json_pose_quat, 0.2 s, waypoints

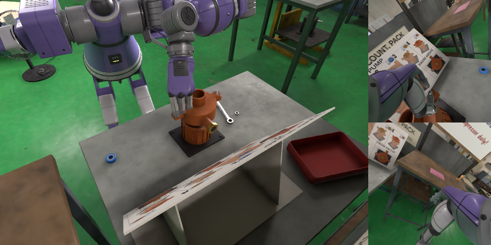R 420 -434 217, 0 0 -100, 100 0 0, 96, tips 15 -12 123, 21 106 124, 4 106 125, -13 107 122. L 538 104 147, 0 0 -100, -95 31 0, 11, tips 17 -29 106, 18 -65 108, 6 -43 74, -10 -40 66. Base. Camera 959 -34 550, -66 24 -71, 36 93 -2
{"right": {"position": [0.420, -0.434, 0.217], "rotation": [0.000, 0.707, 0.707, 0.000], "gripper": 0.096, "thumb": [0.015, -0.012, 0.123], "index": [0.021, 0.106, 0.124], "middle": [0.004, 0.106, 0.125], "ring": [-0.013, 0.107, 0.122]}, "left": {"position": [0.538, 0.104, 0.147], "rotation": [0.001, -0.586, 0.810, -0.001], "gripper": 0.011, "thumb": [0.017, -0.029, 0.106], "index": [0.018, -0.065, 0.108], "middle": [0.006, -0.043, 0.074], "ring": [-0.010, -0.040, 0.066]}, "base": [0.000, 0.000, 0.000]}

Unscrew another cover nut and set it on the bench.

{"left": {"position": [0.538, 0.104, 0.142], "rotation": [0.001, -0.587, 0.810, -0.001], "thumb": [0.018, -0.028, 0.106], "index": [0.017, -0.065, 0.108], "middle": [0.006, -0.044, 0.074]}}
